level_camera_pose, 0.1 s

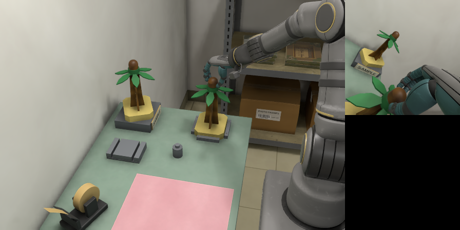R 105 636 1038, -17 97 17, -69 -24 68, 28, tips 12 18 105, 18 59 106, 3 58 106. Base. Camera 1586, -2 59 81, 100 3 0
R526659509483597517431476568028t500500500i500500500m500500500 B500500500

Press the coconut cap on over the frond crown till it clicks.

R526659509483597517431476568012t501507498i500495498m500499499
